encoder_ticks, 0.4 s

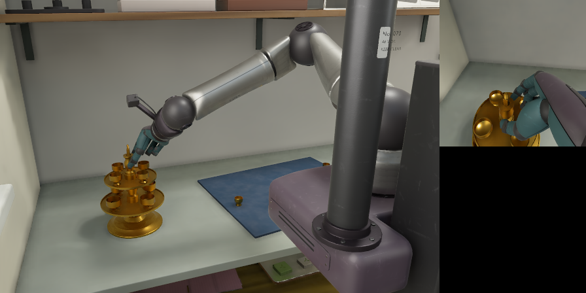R joints 9 73 68 102 44 -56 -38, 557 369 197, 17 55 -82, 97 -22 6, 24, tips 15 20 125, 15 74 126, 7 43 71, -10 41 61, -22 40 55. Torso joints 829. Base. Camera -417 456 569, 89 -31 -34, -33 -94 -1
2149,2883,2826,3209,2551,1411,1612,24,15,20,125,15,74,126,7,43,71,-10,41,61,-22,40,55,829,0,0,2048

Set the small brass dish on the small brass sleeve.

2275,2849,2836,3344,2545,1358,1668,28,15,17,125,15,77,126,7,43,74,-10,41,63,-21,40,59,830,0,0,2048
